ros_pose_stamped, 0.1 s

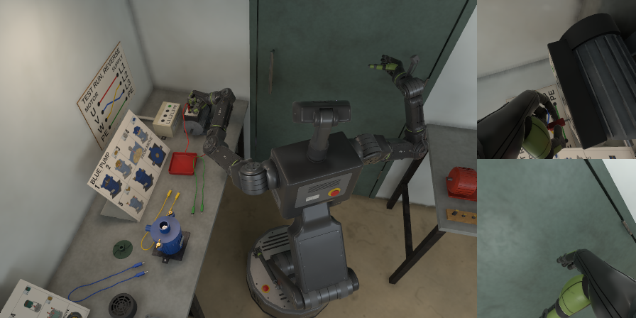R 379 -436 1263, 85 50 -17, 47 -86 -19, 96, tips 15 -12 123, 21 106 124, 4 106 125, -13 107 122, -28 104 102. L 658 361 975, -16 89 -42, -98 -19 -4, 2, tips 18 -35 107, 20 -57 107, 6 -45 63, -10 -43 56, -22 -42 50. Base. Camera -636 445 2220, 59 -15 -80, -29 -96 -3
right_pose: {position: {x: 0.3791, y: -0.4359, z: 1.2633}, orientation: {x: -0.753, y: -0.127, z: -0.603, w: 0.230}}
right_gripper: {position: 0.0960}
right_thumb: {thumb_x: 0.0149, thumb_y: -0.0120, thumb_z: 0.1231}
right_index: {index_x: 0.0211, index_y: 0.1056, index_z: 0.1242}
right_middle: {middle_x: 0.0039, middle_y: 0.1063, middle_z: 0.1253}
right_ring: {ring_x: -0.0126, ring_y: 0.1067, ring_z: 0.1216}
right_little: {little_x: -0.0282, little_y: 0.1044, little_z: 0.1022}
left_pose: {position: {x: 0.6579, y: 0.3606, z: 0.9751}, orientation: {x: -0.659, y: 0.525, z: 0.404, w: 0.356}}
left_gripper: {position: 0.0016}
left_thumb: {thumb_x: 0.0183, thumb_y: -0.0346, thumb_z: 0.1068}
left_index: {index_x: 0.0201, index_y: -0.0572, index_z: 0.1067}
left_middle: {middle_x: 0.0064, middle_y: -0.0452, middle_z: 0.0629}
left_ring: {ring_x: -0.0105, ring_y: -0.0430, ring_z: 0.0555}
left_little: {little_x: -0.0220, little_y: -0.0418, little_z: 0.0505}
base: {forward: 0.0000, left: 0.0000, turn_left: 0.000}

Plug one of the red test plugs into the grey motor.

right_pose: {position: {x: 0.3797, y: -0.4355, z: 1.2633}, orientation: {x: -0.753, y: -0.128, z: -0.603, w: 0.230}}
left_pose: {position: {x: 0.6578, y: 0.3609, z: 0.9726}, orientation: {x: -0.658, y: 0.526, z: 0.404, w: 0.355}}
left_gripper: {position: 0.0000}
left_thumb: {thumb_x: 0.0203, thumb_y: -0.0476, thumb_z: 0.0998}
left_index: {index_x: 0.0211, index_y: -0.0452, index_z: 0.0987}
left_middle: {middle_x: 0.0064, middle_y: -0.0444, middle_z: 0.0626}
left_ring: {ring_x: -0.0106, ring_y: -0.0426, ring_z: 0.0553}
left_little: {little_x: -0.0215, little_y: -0.0417, little_z: 0.0502}
